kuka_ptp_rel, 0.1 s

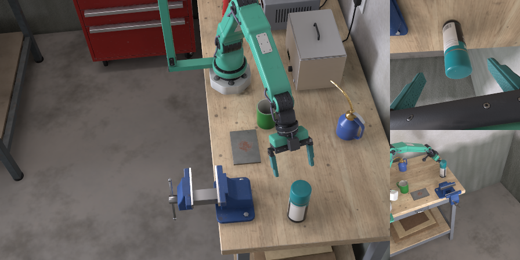R joints -14 25 90 34 0, 585 144 208, 50 12 -86, -24 97 0, 107. Camera 1437 -114 1564, -61 -2 -80, 6 100 -7

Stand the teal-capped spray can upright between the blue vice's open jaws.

PTP_REL {A1 -0.08, A2 1.55, A3 -0.71, A4 -0.84, A5 0.04}
GRIP(102.3)
